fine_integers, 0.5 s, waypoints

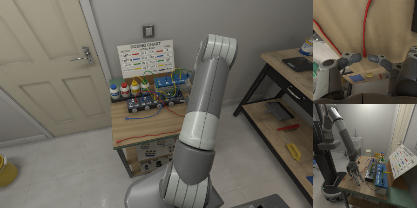R 443 -389 806, -9 -12 -99, 78 -63 0, 15, tips 0 -21 158, 30 123 159, 0 18 160, -30 124 157. Base. Head -28 50. Camera 8 121 1665, 57 -30 -77, -46 -89 0
44261,-38854,80635,27643,13270,-2126,1523,0,-2069,15788,3034,12287,15869,0,1784,15979,-3034,12435,15703,0,0,0,-4805,8779

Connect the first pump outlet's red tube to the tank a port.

44616,-38168,77870,27634,13265,-2120,623,0,-1569,15788,3034,12555,15609,0,1284,15979,-3034,12458,15683,0,-2,-1,-4802,8779
